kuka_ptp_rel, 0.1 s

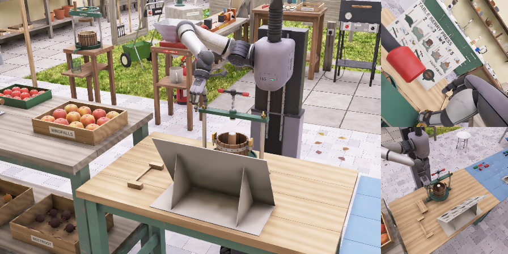R joints 140 56 42 118 78 54 -117, 502 -171 273, 0 0 -100, 100 -1 0, 38, tips 26 1 104, 13 67 105, 5 37 62, -9 34 55. Torso joints 778. Base. Camera 2060 544 938, -82 -40 -40, -43 90 -2

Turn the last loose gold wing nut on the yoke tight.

GRIP(23.0)
SET_thumb({thumb_x -0.2, thumb_y 1.8, thumb_z -0.3})
